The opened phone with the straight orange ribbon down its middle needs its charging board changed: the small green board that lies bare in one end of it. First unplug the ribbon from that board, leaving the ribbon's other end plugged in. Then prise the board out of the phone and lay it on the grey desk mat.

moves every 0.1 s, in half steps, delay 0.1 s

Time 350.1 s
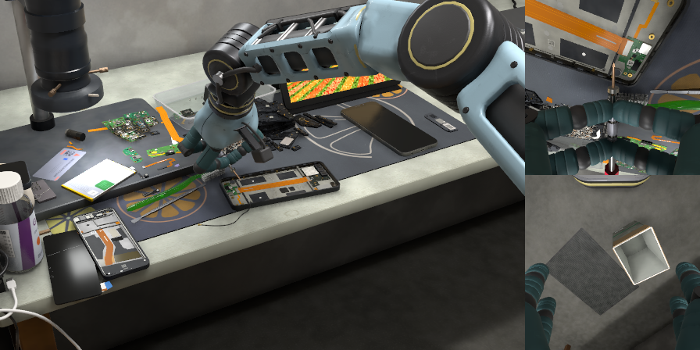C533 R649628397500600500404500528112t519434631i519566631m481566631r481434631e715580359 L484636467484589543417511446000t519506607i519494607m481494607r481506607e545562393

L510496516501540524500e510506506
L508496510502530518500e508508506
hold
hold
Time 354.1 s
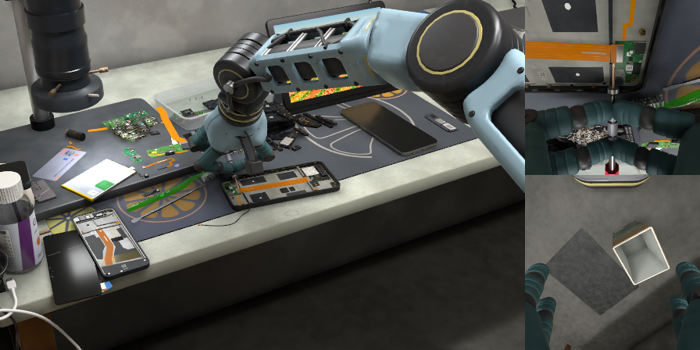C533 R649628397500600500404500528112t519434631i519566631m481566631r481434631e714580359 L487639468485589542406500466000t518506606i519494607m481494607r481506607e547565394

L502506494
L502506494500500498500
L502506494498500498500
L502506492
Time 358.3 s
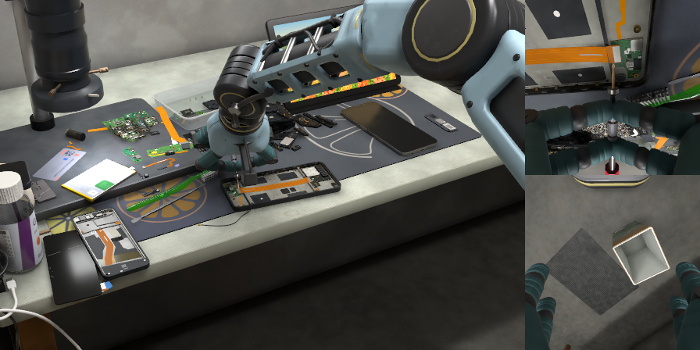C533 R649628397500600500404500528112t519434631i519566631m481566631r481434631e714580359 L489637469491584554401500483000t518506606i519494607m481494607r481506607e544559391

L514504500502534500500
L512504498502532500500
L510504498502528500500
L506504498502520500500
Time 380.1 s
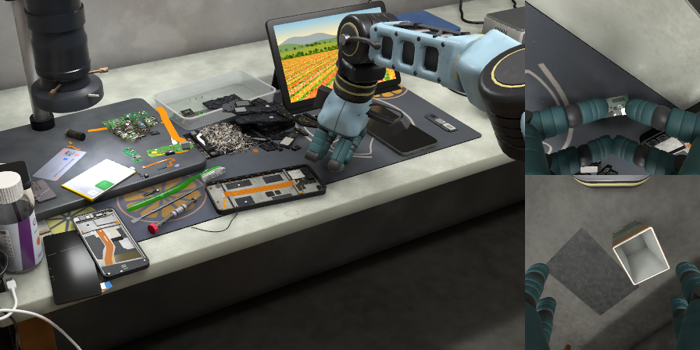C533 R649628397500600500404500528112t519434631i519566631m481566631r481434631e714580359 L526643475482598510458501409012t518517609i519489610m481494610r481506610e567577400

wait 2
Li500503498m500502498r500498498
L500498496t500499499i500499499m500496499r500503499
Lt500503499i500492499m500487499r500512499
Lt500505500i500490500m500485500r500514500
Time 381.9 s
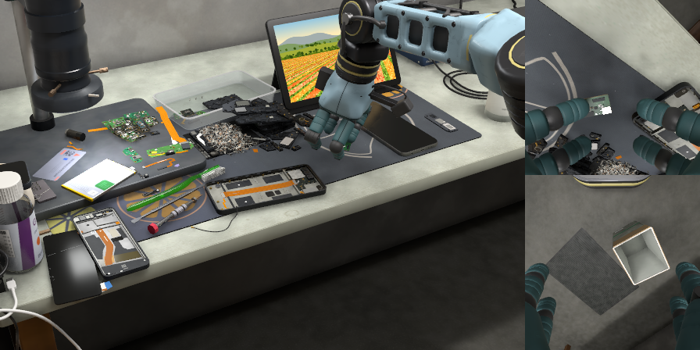C533 R649628397500600500404500528112t519434631i519566631m481566631r481434631e714580359 L526631472483598510457502410037t518527611i519474610m481474611r481526611e571569399

L507404446i500492503m500498502r500502502e549424477
L507422446t500501501r500501501e543438477
L505450460
L505474476
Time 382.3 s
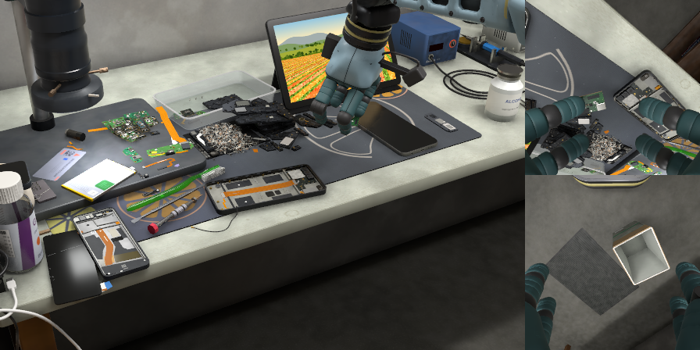C533 R649628397500600500404500528112t519434631i519566631m481566631r481434631e714580359 L527617465483598511458502409042t518528612i519470614m481472612r481528612e579558395

hold
Li500496499
hold
Li500497499
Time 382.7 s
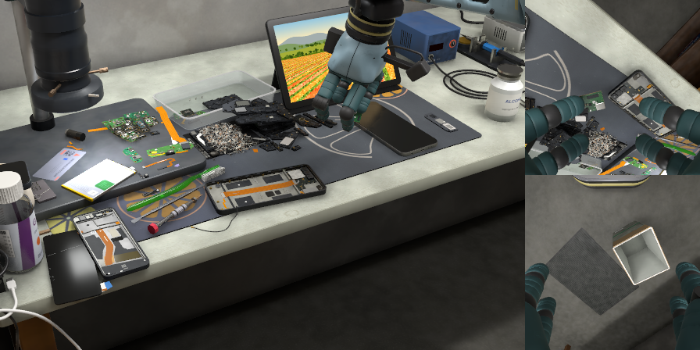C533 R649628397500600500404500528112t519434631i519566631m481566631r481434631e714580359 L527616464483598510458502409042t518528612i519471613m481472613r481528612e579557394

hold
hold
L504514508
L506532518i500497499
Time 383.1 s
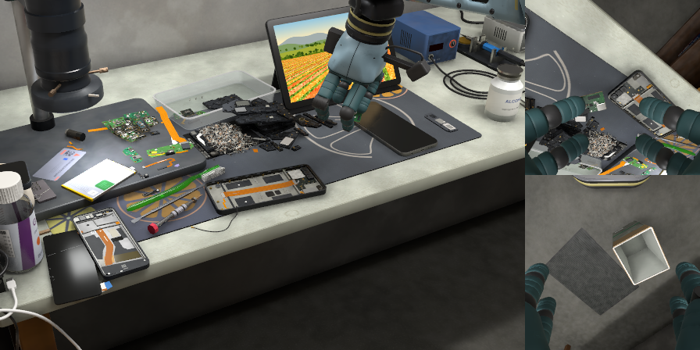C533 R649628397500600500404500528112t519434631i519566631m481566631r481434631e714580359 L527617464483598510458502409041t518528612i519471613m481472613r481528612e579557395

L509562532
L511586540
L513596542
L511594538
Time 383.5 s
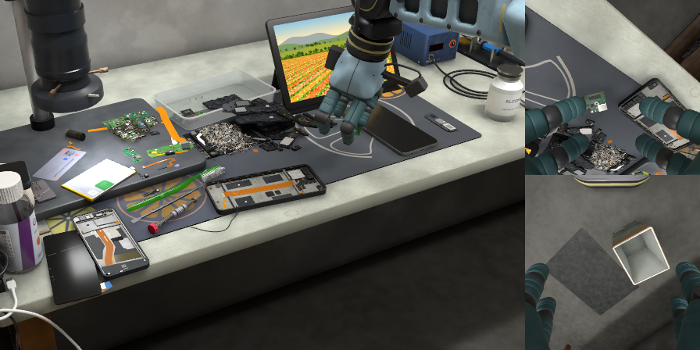C533 R649628397500600500404500528112t519434631i519566631m481566631r481434631e714580359 L529629470482598509458501409040t518528612i519472612m481472613r481528612e575567398

L509576528
L508556518
L506536508
L502522502
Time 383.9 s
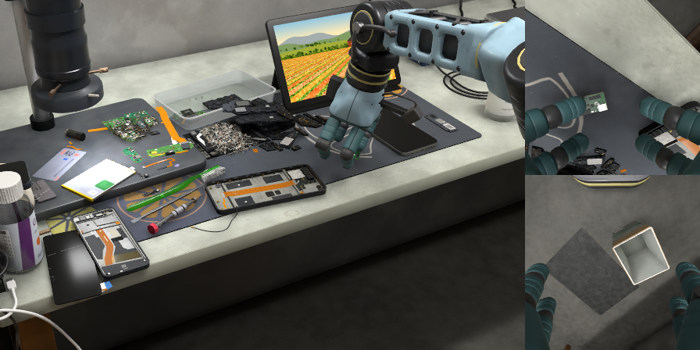C533 R649628397500600500404500528112t519434631i519566631m481566631r481434631e715580359 L530640474482598509458501409040t518528612i519472612m481472613r481528612e571575400

L502510500
L504504502
L506500504
L506500506
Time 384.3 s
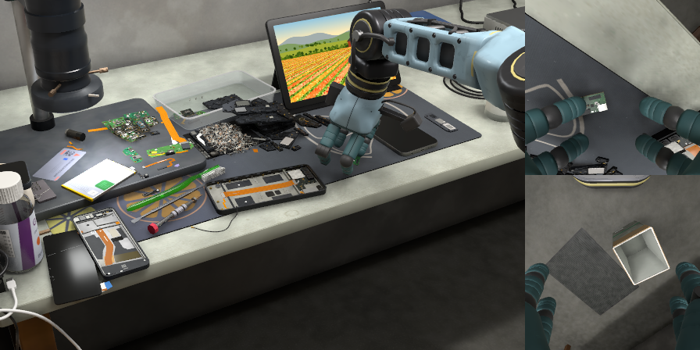C533 R649628397500600500404500528112t519434631i519566631m481566631r481434631e714580359 L530641475483598510458501409040t518528612i519472612m481472613r481528612e570577400

L506498508
L506498508
hold
hold
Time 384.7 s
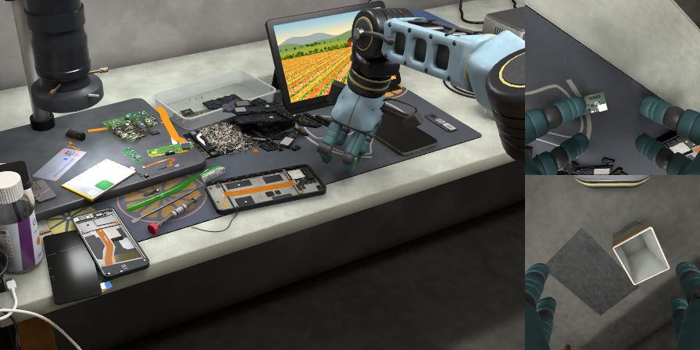C533 R649628397500600500404500528112t519434631i519566631m481566631r481434631e714580359 L531641477483598510458501409040t518528612i519472612m481472613r481528612e567578400

hold
hold
L502498498498500502500t500503502i500493502m500497502r500503502
L502498498496500502500t500508506i500486507m500492507r500509507
L500500496t500508506i500484507m500492506
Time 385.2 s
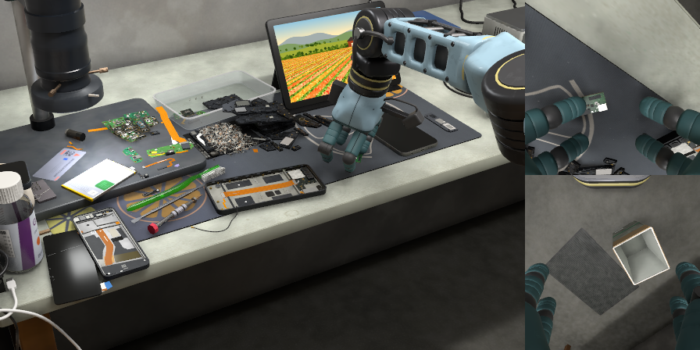C533 R649628397500600500404500528112t519434631i519566631m481566631r481434631e714580359 L531641477482598509458501409043t519530614i519471613m481470614r481529613e566580400

Li500489505
Lt500504502i500491503
Lt500503502
L502506498i500493502
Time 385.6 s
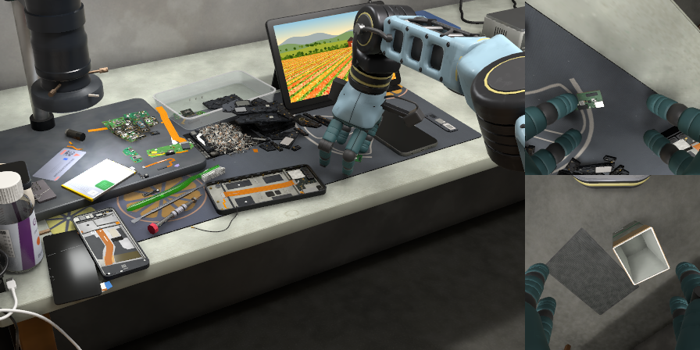C533 R649628396500600500404500528112t519434631i519566631m481566631r481434631e714580359 L531641477482598508458500409056t519536618i519464618m481464619r481537619e564580400

Li500493502
Lt500503501
Li500494502
hold
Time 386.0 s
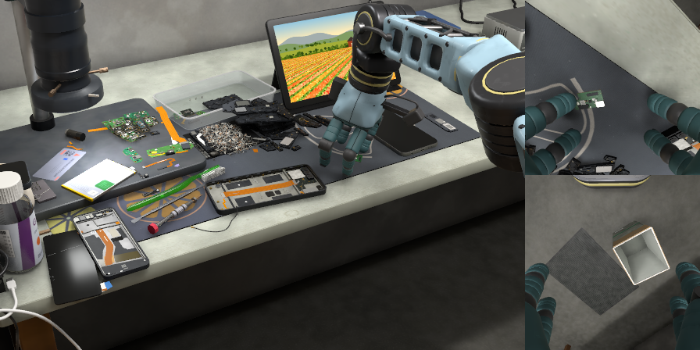C533 R649628397500600500404500528112t519434631i519566631m481566631r481434631e714580359 L531640477482598508458500409058t519536619i519462619m481464619r481537619e564580400

hold
L502502496i500495502
L504498496
L508496498
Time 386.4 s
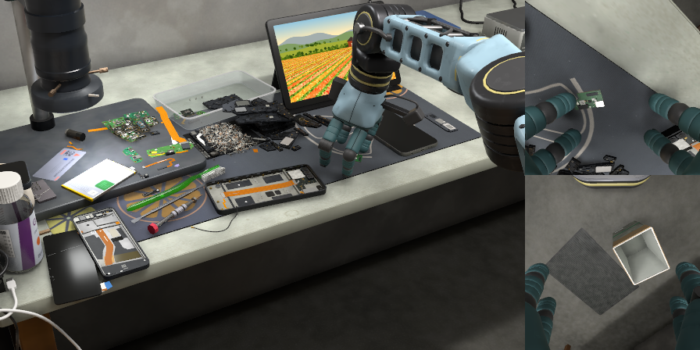C533 R649628397500600500404500528112t519434631i519566631m481566631r481434631e714580359 L531640477482598508458500409060t519538620i519462620m481464619r481537619e565580400

L512494498t500500499i500496501
L512488496t500498499
L510478494i500499500
L506458490i500502499
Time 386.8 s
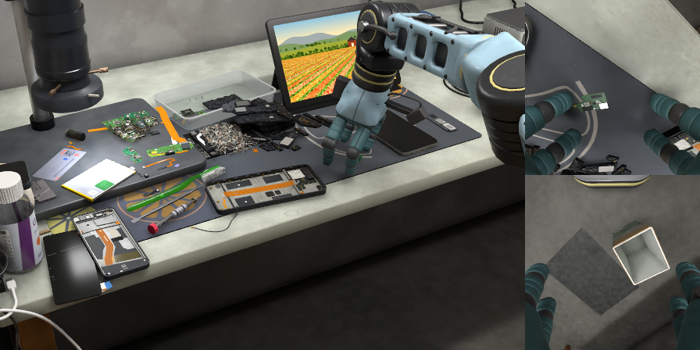C533 R649628397500600500404500528112t519434631i519566631m481566631r481434631e714580359 L532639477482598508458500409062t519537619i519459621m481464619r481537619e566578400

L504442484i500504498e520456496
L503422474
L501410462
L499408448
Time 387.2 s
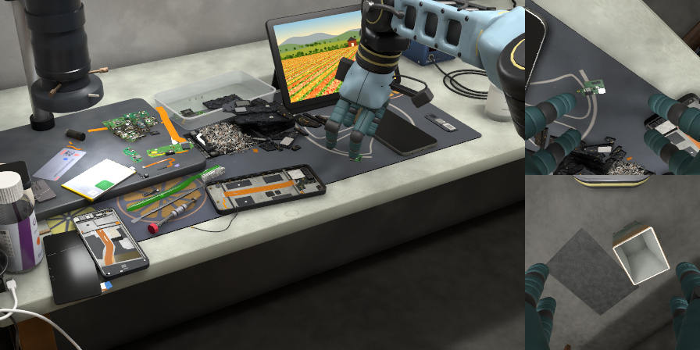C533 R648628397500600500404500528112t519434631i519566631m481566631r481434631e714580359 L533629475482598508457500410058t519537619i519463619m481464619r481537619e572569399

L497416444
L497440454
hold
hold
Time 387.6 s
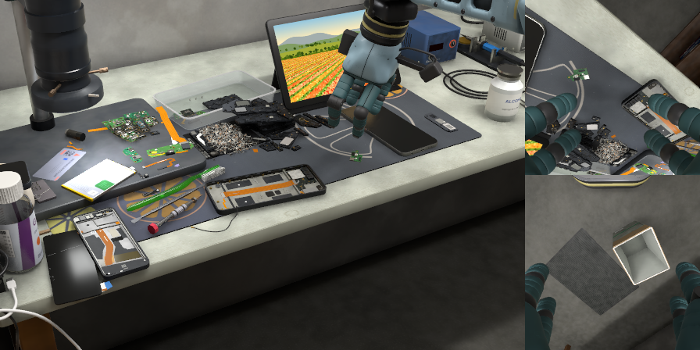C533 R649628397500600500404500528112t519434631i519566631m481566631r481434631e714580359 L532618467482598509457500410058t519537619i519463619m481464619r481537619e579560396

hold
hold
hold
hold
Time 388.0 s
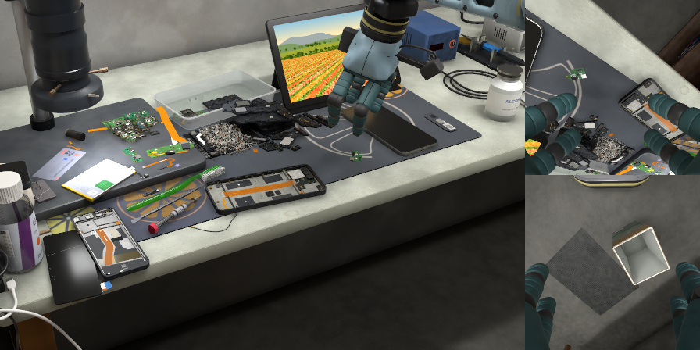C533 R649628397500600500404500528112t519434631i519566631m481566631r481434631e714580359 L532618467482598508458499409058t519537619i519463619m481464619r481537619e579560396

hold
hold
hold
hold
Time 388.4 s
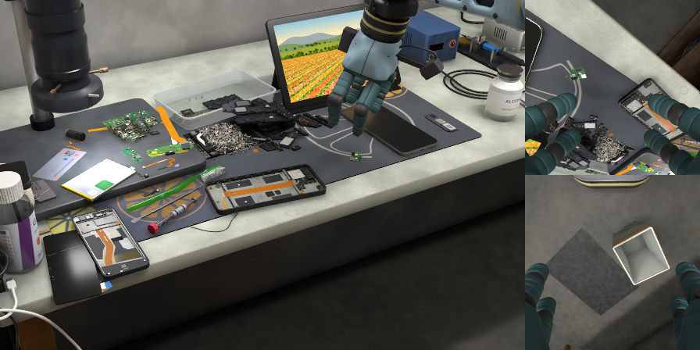C533 R649628397500600500404500528112t519434631i519566631m481566631r481434631e714580359 L532618467482598508458499409058t519537619i519463619m481464619r481537619e579560396

hold
hold
hold
hold
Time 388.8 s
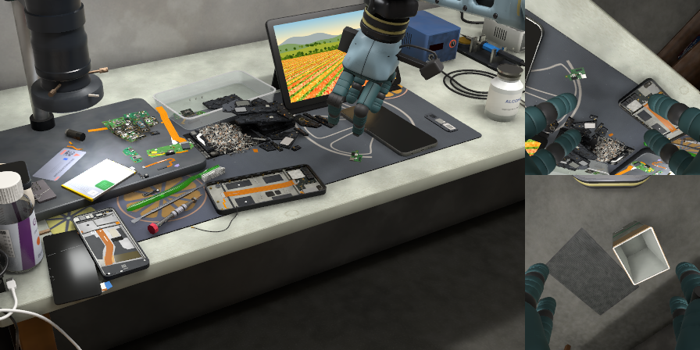C533 R649628397500600500404500528112t519434631i519566631m481566631r481434631e714580359 L532618467482598508458499409058t519537619i519463619m481464619r481537619e579560396

done
